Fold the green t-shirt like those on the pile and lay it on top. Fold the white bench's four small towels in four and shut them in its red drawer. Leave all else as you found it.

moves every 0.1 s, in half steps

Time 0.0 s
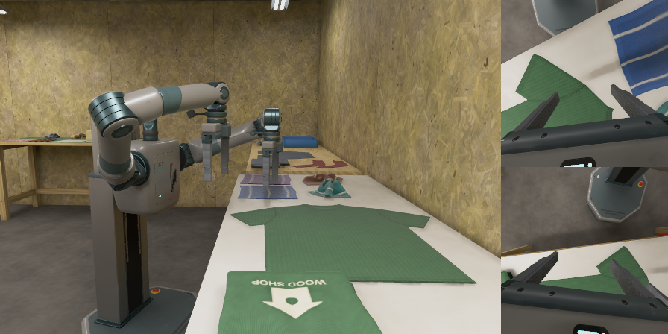C509 R470559543500600500530500595128e409508486 L519579614500600500530500595128e514524698

R498498501 L498498501
R500494502 L500494502
R500484502e504488501 L500484502e500488498
R500470502e504472501 L500470502e500474498
R497454503e504458501 L498454501e500458498
R497440503e503450503 L498440501e500450498
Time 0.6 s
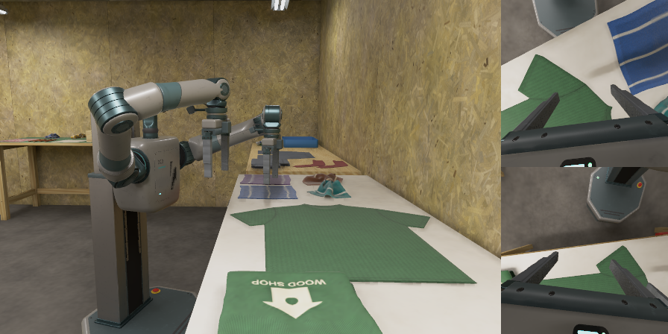C509 R470555543500600500530500595128e409504486 L519575614500600500530500595128e514520698

R497440503e504448501 L498440501e500450498
R498440501e504448501 L498440501e500448498
R498444501e504448501 L498446501e500450498
R500446502e504450501 L500446502e500450498
R500450502e504452501 L500450502e502454499
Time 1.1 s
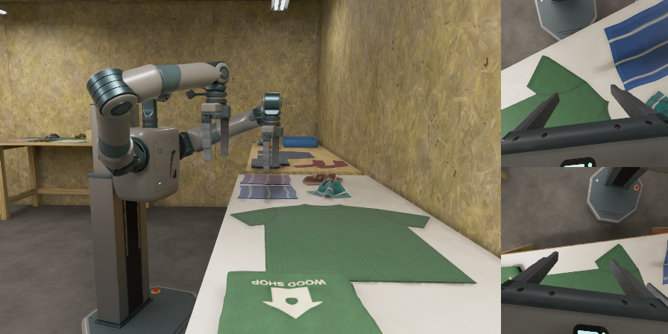C509 R470543543500600500530500595128e409492487 L519563614500600500530500595128e514509698

R500450502e504452501 L500450502e502454499
R498450501e504452499 L498450501e502454499
R498446501e504450499 L498448501e502452499
R498444501e504448499 L498446501e502450499
R498442501e504446501 L497444503e500448498
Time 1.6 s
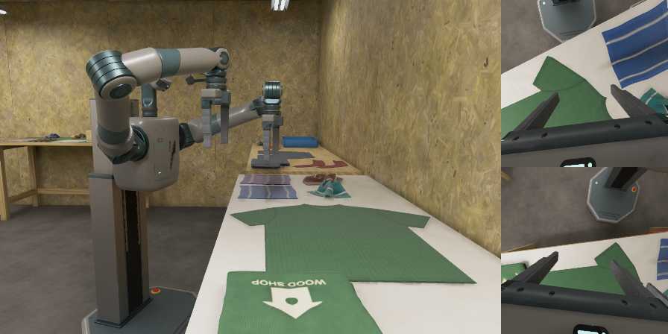C509 R470532543500600500530500595128e409482486 L519552614500600500530500595128e514498698

R498448501e504448501 L499446504e500450498
R499458504e504452499 L500456502e502456499
R499472504e504466499 L500472502e502470499
hold
hold
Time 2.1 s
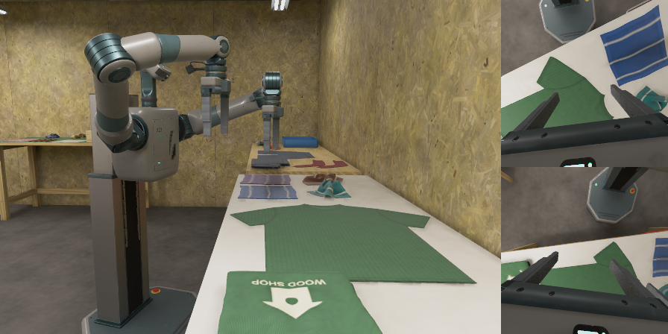C509 R470524543500600500530500595128e409473486 L519545614500600500530500595128e514489698

hold
hold
hold
B500498501
R498498501 B502491503
B503482506
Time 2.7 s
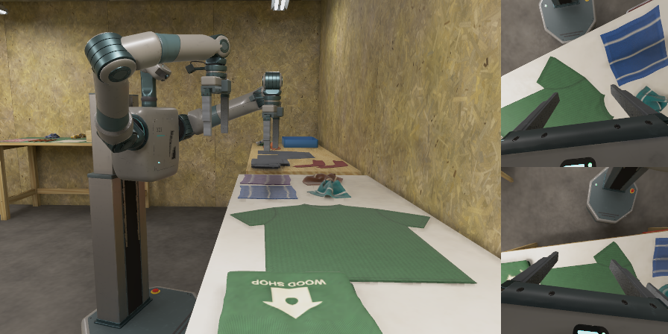C509 R471524542500600500530500596128e409473485 L519544614500600500530500596128e514489697

B505473510
B507465513
B509458515
B509452517
B510446519
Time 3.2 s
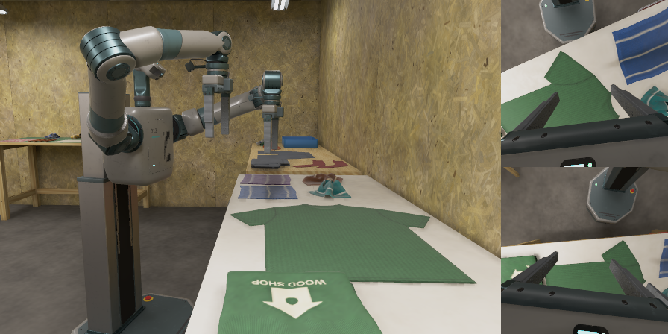C509 R473524526500600500525500597128e415473466 L518544600500600500525500597128e509489684

B512441521
B513437523
B513434524
B514433525
B514433525
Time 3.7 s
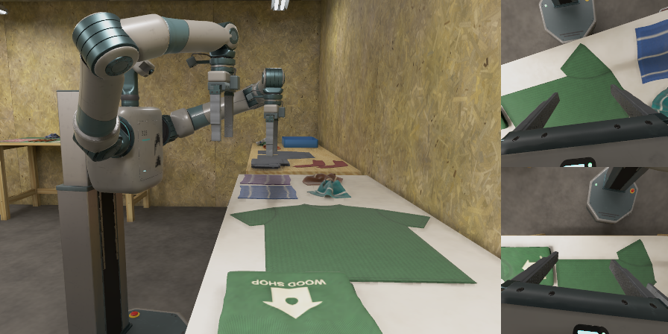C509 R480524499500600500516500599128e427473435 L517544577500600500516500599128e501489659

B513433524
B513435523
B513438522
B512442521
B510447520
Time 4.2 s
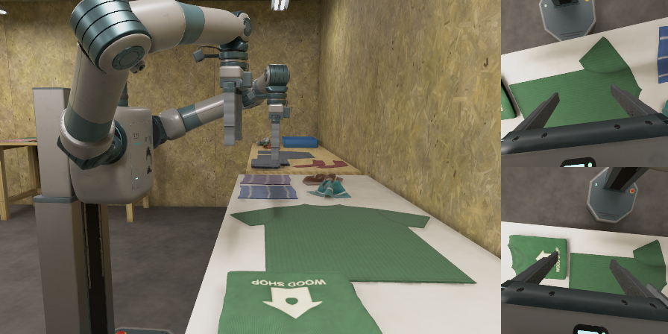C509 R488524473500600500507500600128e441473404 L519544553500600500507500600128e496489634

B509454517
B508460514
B506468512
B504476509
B503484506
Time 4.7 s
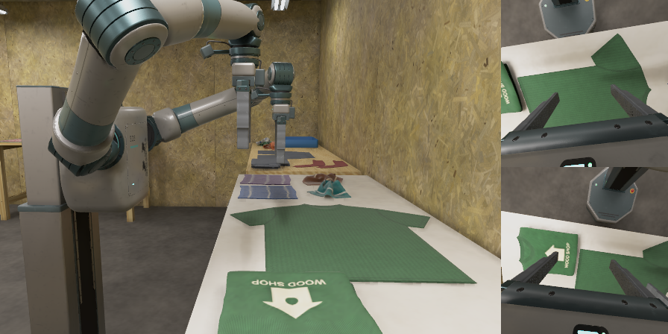C509 R495524458500600500502500600128e451472387 L521544540500600500502500600128e493489620

hold
hold
hold
hold
hold
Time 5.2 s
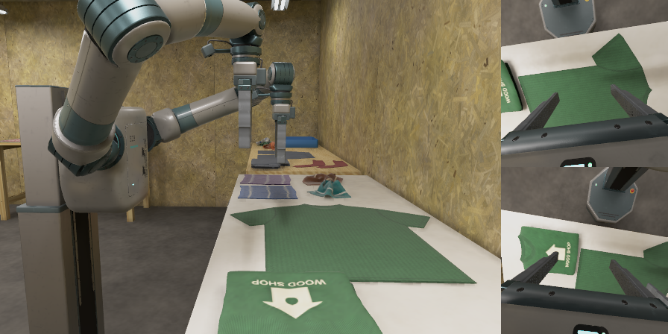C509 R495524458500600500502500600128e452472386 L521544540500600500501500600128e493489619

hold
hold
hold
hold
R501502502500508500497 L493498511500508500500
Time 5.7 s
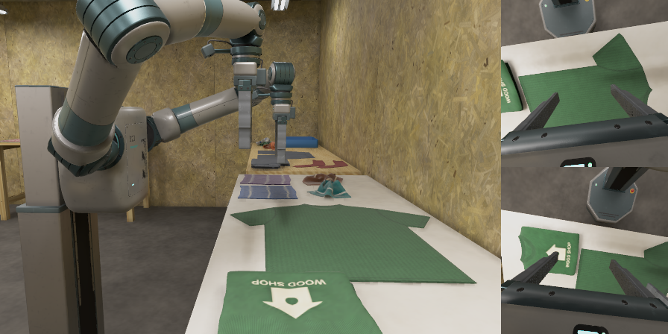C509 R495524457500600500502500600128e452473386 L521544539500600500502500600128e493489619

R508506502500518500491 L486500521500516500493
R514512503500530500500 L480504532500528500500
R517518504500538500494 L475506541500534500488
R519524505498542500500 L470510546500538500500
R520530503498544500494e510498509 L470514546500540500495
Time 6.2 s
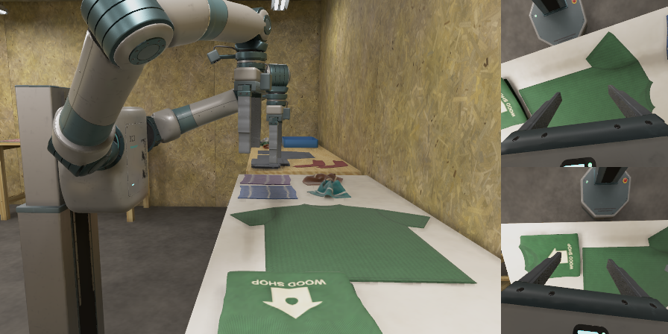C509 R498527458500600500522500597113e454473386 L518545546500600500520500598116e491492625

R520534503500544500500e510500509 L468520546500540500500
R520538503500544498493 L470524546500542500494
R520544503500544498500 L468526546500540500500
R520548503500542500494 L468530546500540500494
R520552503500542500500 L468534544500540502500
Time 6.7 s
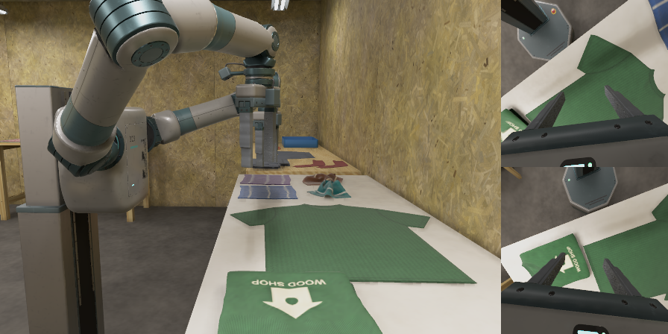C509 R503536458500600500552500585094e456474388 L511551555500600500549500587099e488498635

R520556503500540500493 L468538544500540502494
R518560502500540500500e519510507 L468540544500540500500
R518560502500540498494 L468542544500540500494
R516564502500540498500 L467544543500542500500
R516566502500540500493 L467548543500542500493
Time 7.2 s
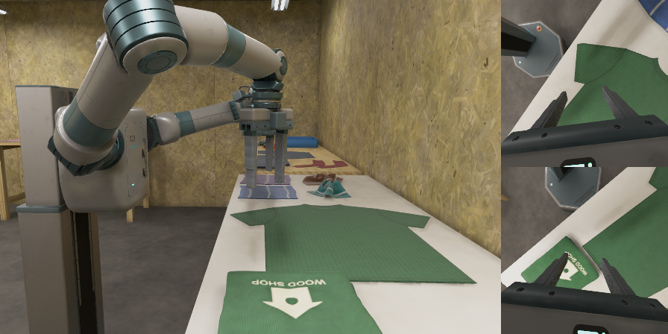C509 R507549459500600500575500566081e459476388 L505560564500600500572500569087e483505645

R518570502500540500500 L467550541500540500500e473532543
R518570500500540500493 L469552542500540500494e474536539
R518572502499540498500 L467552541500540500500e471536540
R516574500499540498493 L467554541500540500493
R516576502500538500500 L467554541500540500500
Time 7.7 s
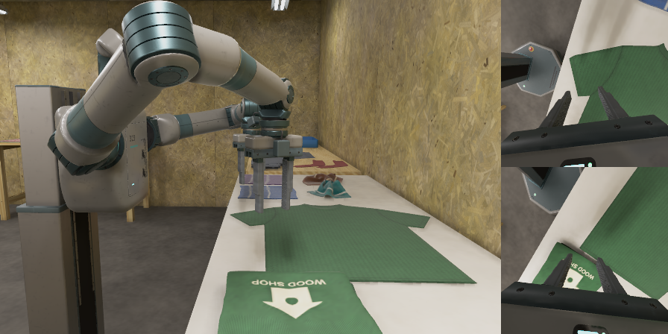C509 R512565459500600500591500541060e465481390 L498571573500600499590500544067e477513655

R516576502500538500493e528526511 L467558541500540500493
R516582500500538498500e530528514 L467562541502540500500
R516588500500538498492e532532514 L465568541502540500492
R515598500500536498500e534544511 L466578539500540500500
R514604501500534500497e538570503 L466584537500540500496
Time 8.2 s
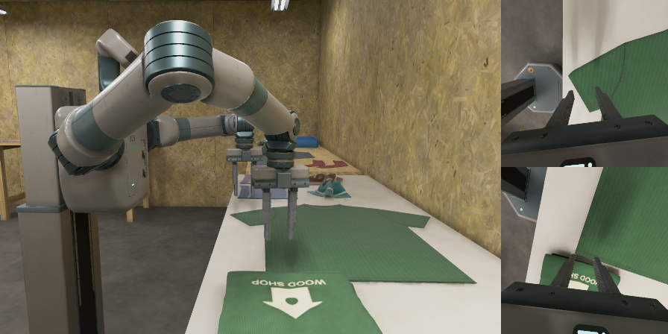C509 R516583459500600500599500514045e471487392 L491585581500600500599500516052e469522663

R510592500500530500500e533570500 L471578532500534500500
R508570500500522500500 L478562523500526500500
R504540499500514498500 L486536515
R500518500 L490516506
L496502501500502500500
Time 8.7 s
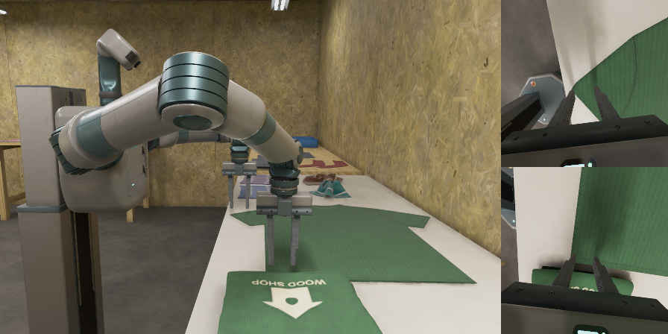C509 R517597459500600500600500499042e475497393 L487597586500600500600500499048e463529667

R498500500
hold
hold
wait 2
R496496499 L496496499
hold
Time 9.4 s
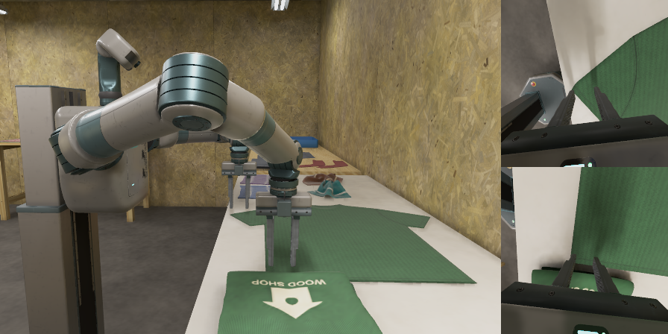C509 R517597459500600500600500498042e475497393 L487597586500600500600500499048e463529667

hold
L498498500
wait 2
R499504498 L500504500
R499508498 L500508500
R499516498 L500516500
R497520497 L502520500
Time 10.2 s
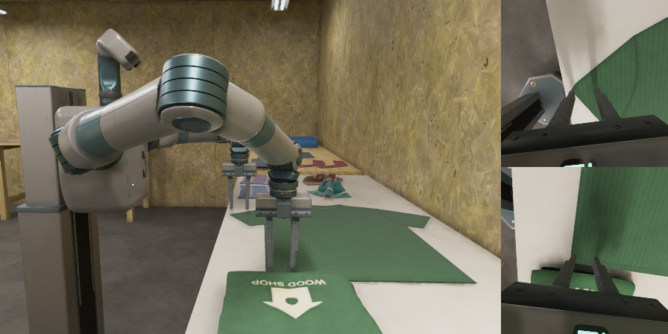C509 R517598459500600500600500498042e475498392 L487598586500600500600500499048e463529667

R497522497 L502524500
R497522495 L501522502
R497520497 L501518502
R497514497 L502514500
R498508500
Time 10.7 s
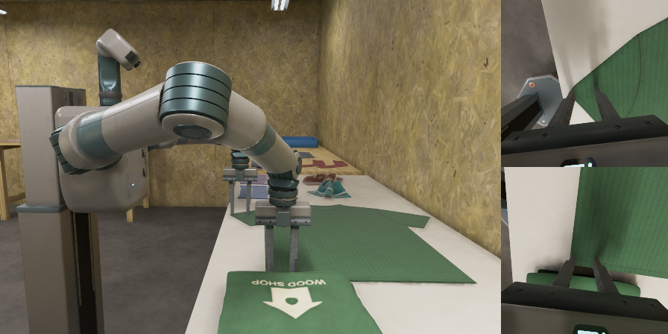C509 R517603458500600500600500498042e476501392 L488603586499600500600501499048e463532667

hold
hold
hold
R498500500 L498500500
L498502500
R498502500
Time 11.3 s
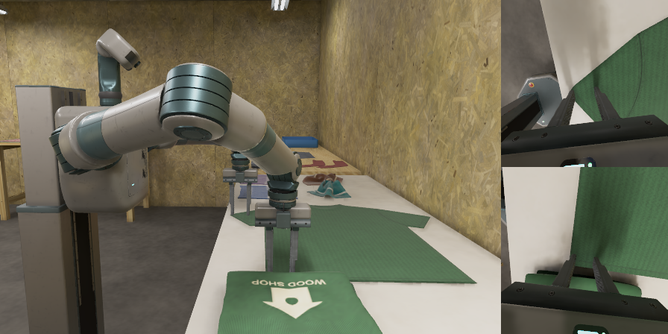C509 R517604458500600500600500498042e476501392 L488604586499600500600501499048e463532667

hold
hold
hold
hold
R498500500 L498502500
R498502500
L498502500
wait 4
R502502500500500500494 L502502500500500500490
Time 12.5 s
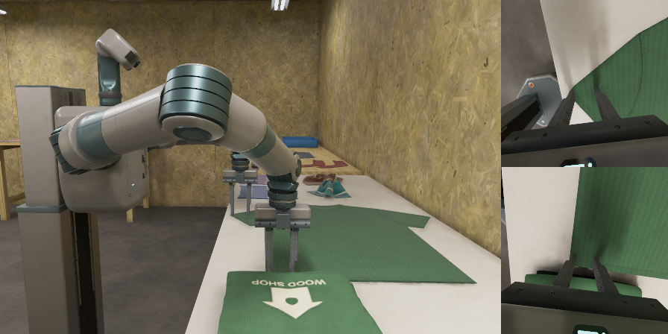C509 R517604458500600500600500498042e476501392 L488604586500600500600500499048e463533667

R504502499500500500490 L504502499500500500490
R506502500 L506502500500500500494
R506502500500500500490 L508502500500500500490
R509502498500500500490 L510502500500500500493
R509502498500500500495 L510502500500500500490
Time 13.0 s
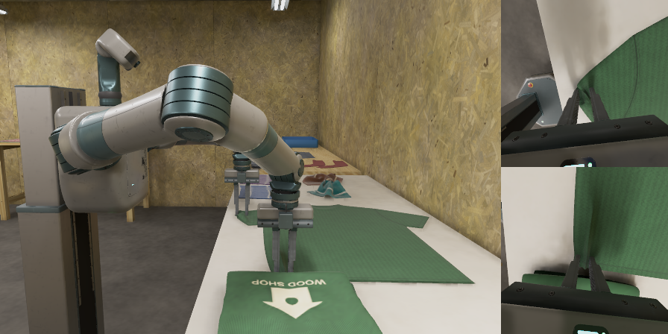C509 R519604458500600500600500498017e477502393 L490604586500600500600500498018e464533667

R509502498 L511502499
R508502500500500500493 L509502498500500500493
R508502500 L509502498
R508502500500500500497 L508502500500500500496
R509502498 L510502500
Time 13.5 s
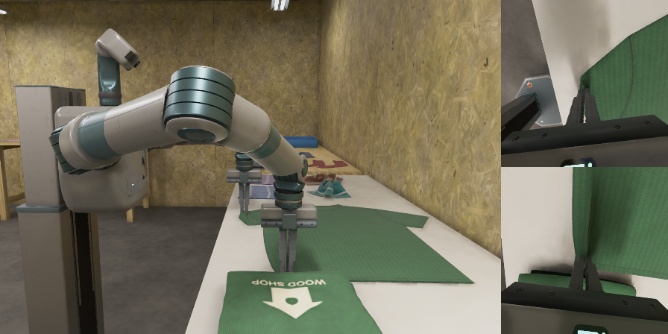C509 R521604458500600500600500498006e478502394 L492604586499600499600501498005e464533667

R507502498 L508502500500500500503
R504502499 L506502500
hold
hold
L500502500500500498495
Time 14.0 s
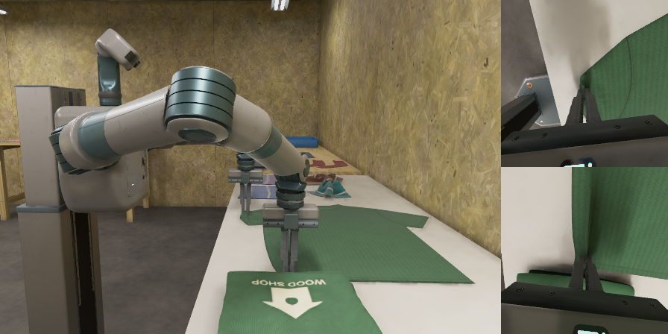C509 R521604458500600500600500498006e478502394 L493604586499600499600501498007e465533666

hold
hold
hold
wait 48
R502492499501500504500 L506476500500500506500
R504482499500500510500 L513452499501500511500
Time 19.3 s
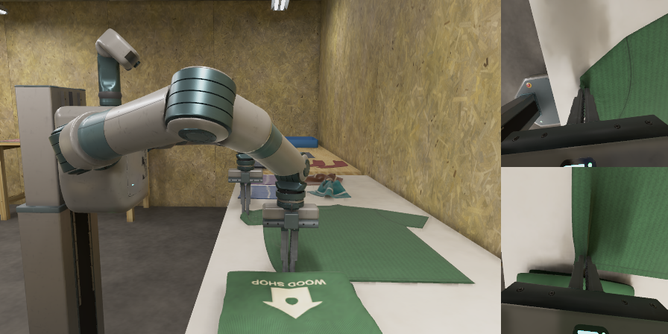C509 R522604458499600500600501498006e478502394 L493604586499600499600501498004e465532666

R506476500501500513500 L521432499501500513500e523460483
R506472500500500515500e514490520 L523426498500500515500
R506472500500500515500 L532426498500500515500
R508474500500500515500 L535428499500500515500
R511476499500500515500 L542432498500500515500
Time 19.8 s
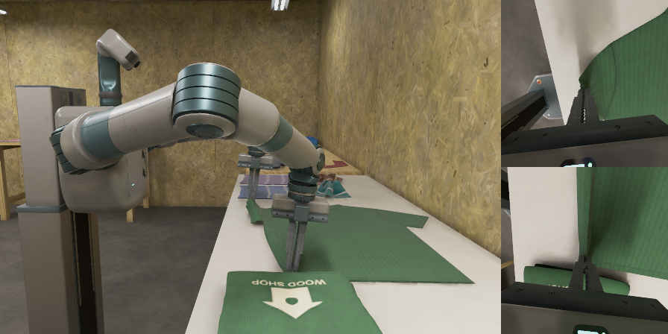C509 R523599458489599500599511498006e480500397 L500589586489599500599511499004e469524663

R513478499500500515500 L548436498500500515500
R515478500500500515500 L552438497502500515500
R515478500500500515500 L556442498502500515500
R516480500500500515500 L561446497500500515500
R519480499500500515500 L563452497500500515500e541468451
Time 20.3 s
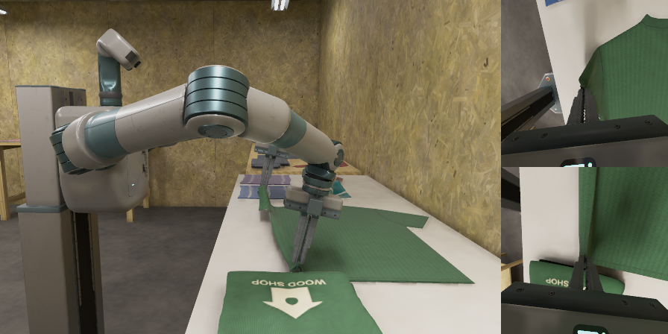C509 R527594458478598500598522498006e484501402 L511576586478597500597522499004e477519655

R519482499500500515500 L566456498500500515500e540460448
R521484499500500515500 L571460497501502513500e542450440
R521486499500500515500 L573466498501502513500e541444434
R521488499499498514500 L575472496501500513500e543446426
R521488499499498514500 L577478497501500513500e545454419
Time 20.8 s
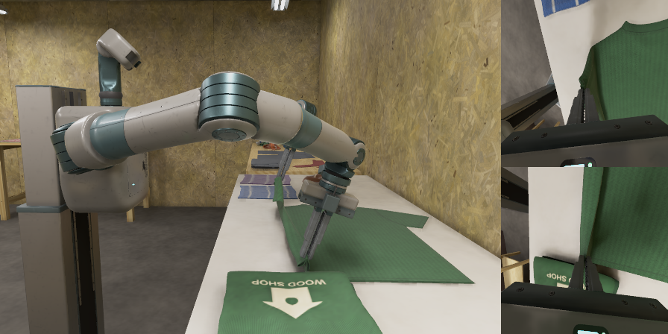C509 R532591458467594500594533498006e488503408 L527569586467594500594533498004e486509643

R521490499501500513500 L573484498501500513500e544460414
R515494500500500508500 L552490499
hold
hold
R496496499500500500500 L498496501
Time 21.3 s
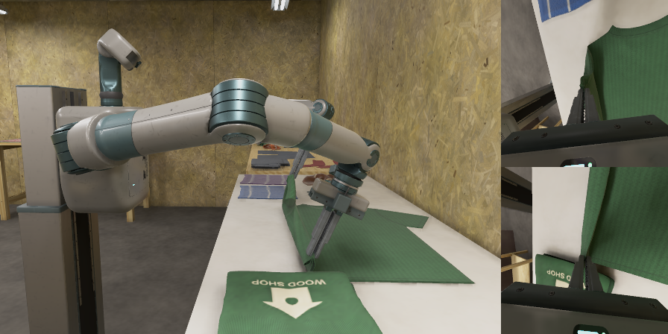C509 R535591458462592500592538499006e491504413 L537567586462592500592538498004e491503633

hold
hold
hold
hold
hold
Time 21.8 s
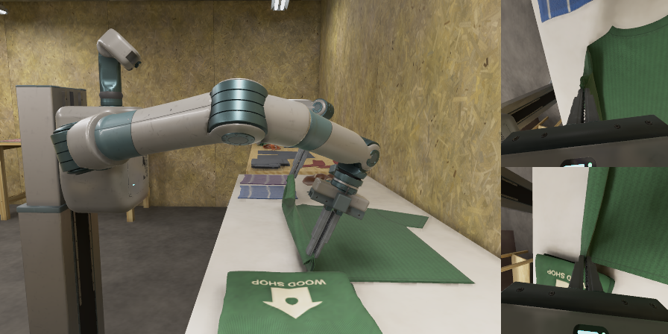C509 R535590458461592500592539499006e491505413 L537567586462592500592538498004e491503633

hold
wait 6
R496498501
R494498500 L494498500 B501500500
R492498500 L492498500 B503500500
R490498500 L490498500 B504500500
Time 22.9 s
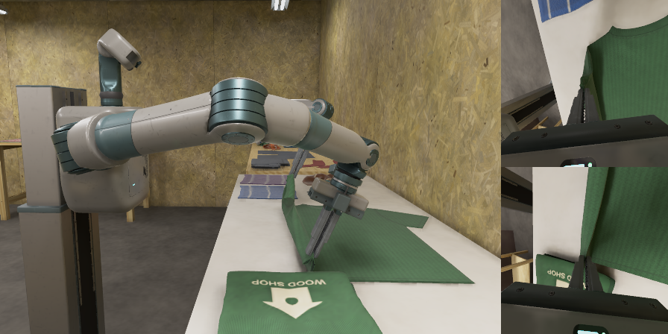C509 R535590458462592500592538499006e492504413 L537567586462592500592538498004e491503633

R488500499 L488498499 B505500500
R485498500 L484498500 B506500500
R482498500 L482498500 B506500500
R479498501 L479498501 B507500500
R477498500 L477498500 B508500500
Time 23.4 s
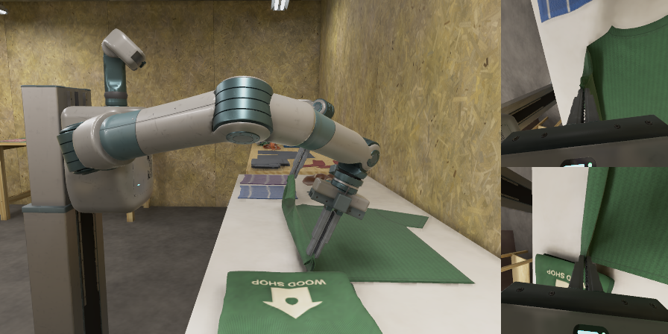C509 R535590458462592500592538499006e494504410 L537567586462592500592538498004e493503635

R475498500 L475498500 B509500500
R473498501 L473498500 B510500500
R471498501 L471498501 B511500500
R469498500e492494490 L469498500 B511500500
R467498500e490490489 L467498502 B512500500
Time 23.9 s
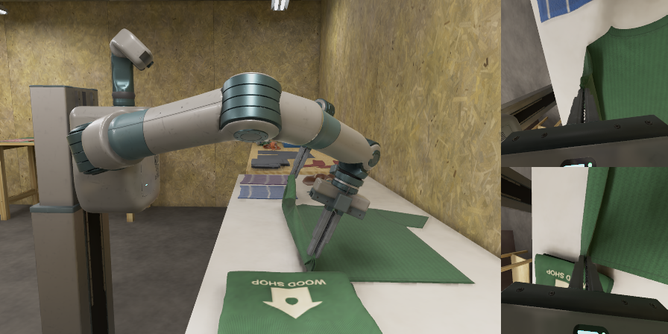C509 R535591458462592500592538499006e497503407 L538567586462592500592538498004e496503639

R463498501 L463498501500500502500 B513500500
R463498501 L463498501 B514500500
R461500500 L461498500e488496516 B514500500
R461498500 L459498500 B514500500
R459498500 L459498500 B515500500
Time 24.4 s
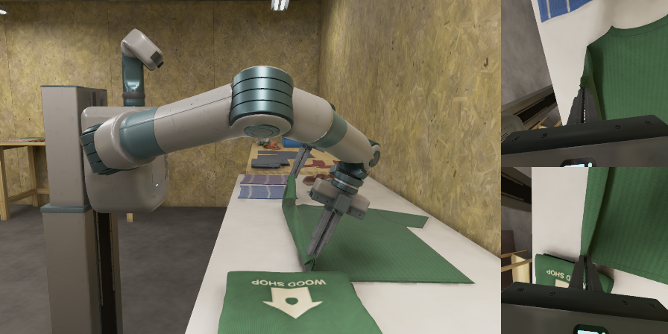C509 R535591458462592500592538499006e501501403 L537567586461592500592539498004e501502643

R457496500 L456498501 B516500500
R456498501 L458498502 B516500500
R456498501 L456498501 B516500500
R454498501 L454496501 B516500500
R454498501 L452496500 B517500500
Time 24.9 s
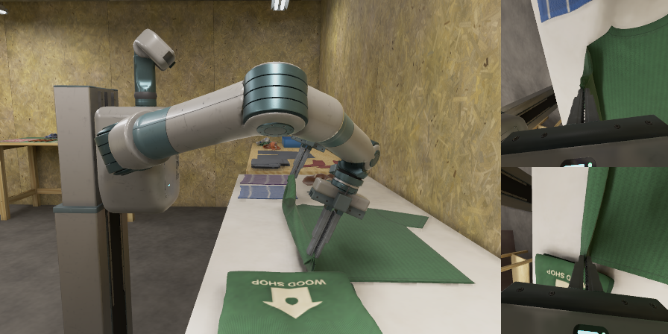C509 R535590458462592500592538499006e506500398 L537567585462592500592538498004e505502648

R452498500 L452498500e485496517 B517500500
R454498501 L454498501 B517500500
R452498500 L452498500 B517500500
R452498500 L452498500 B517500500
R452498500e485494486 L452498500 B517500500
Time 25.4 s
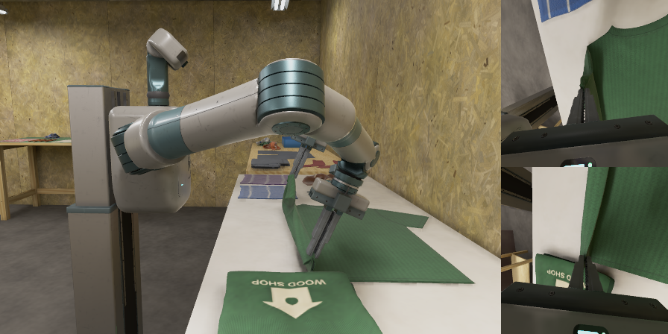C509 R535590458462592500592538499006e512499394 L537567585461592500592539498004e511502652

R454498501e486494488 L454498501 B517500500
R454498501e486494488 L454498501 B517500500
R454498501 L454498501 B517500500
R454498501 L454498501 B516500500
R456500501 L456498501 B515500500
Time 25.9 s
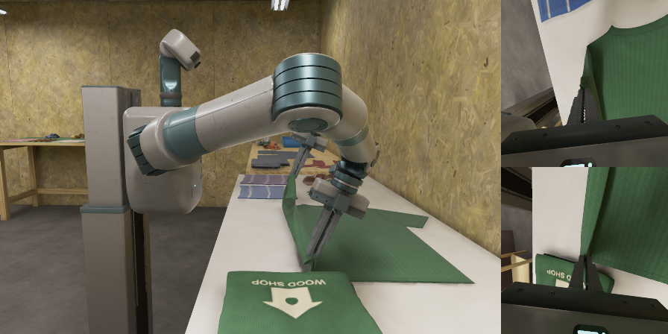C509 R535590458462592500592538499006e518498390 L537567585462592500592538498004e516502656

R457500500 L456498501 B515500500
R457498500 L457498500e487494511 B515500500
R459498500 L459498500 B515500500
R461498500 L461498500 B514501500
R463498501 L463498501 B513501500
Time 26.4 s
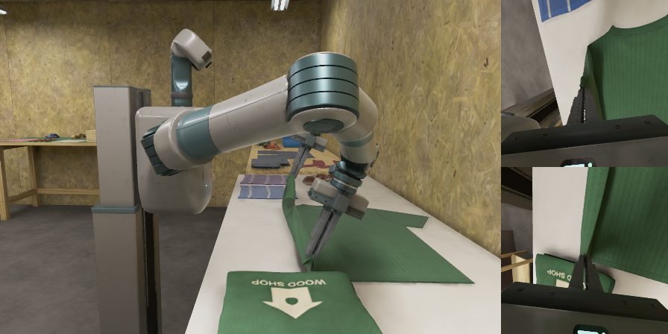C509 R535590458462592500592538499006e523498387 L537567585461592500592539498004e521501659

R465498501 L465498501 B513500500
R467498502e493496494 L467498502 B512500501
R469500500e495494497 L469498500 B511500501
R469498500 L469498500 B510500500
R471498501 L471498501 B510500499
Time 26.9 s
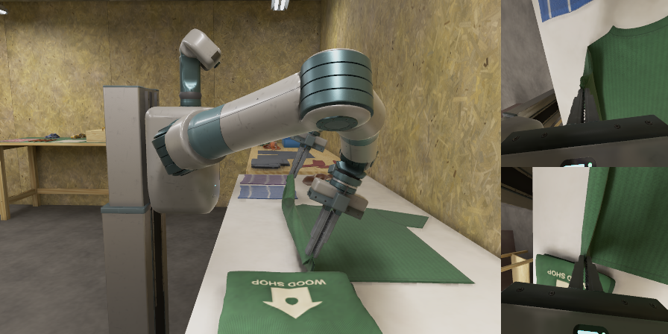C509 R534590458462592500592538499006e528497386 L537567586461592500592539498004e524502661

R473498500 L473498500 B509500500
R477498500 L477498500 B508500500
R479498501 L479498501 B507500500
R482498500 L479498501 B506500500
R484498500 L484498500 B505500500
